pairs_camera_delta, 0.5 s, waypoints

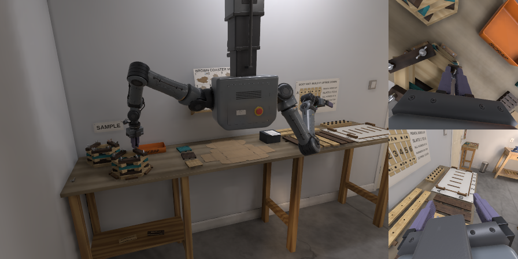R 912 -163 1654, 81 18 56, 58 -5 -82, 94. L -370 100 1472, -7 91 40, 73 -23 64, 15. Base. Camera 620, -5 -96 -28

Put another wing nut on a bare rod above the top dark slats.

R: position x=+0 y=+0 z=+0 | L: position x=+1 y=+10 z=+3 rotation rx=-0.1 ry=-0.2 rz=+0.0 grip=-7 | base forward=+0 left=+0 turn_left=+0.0
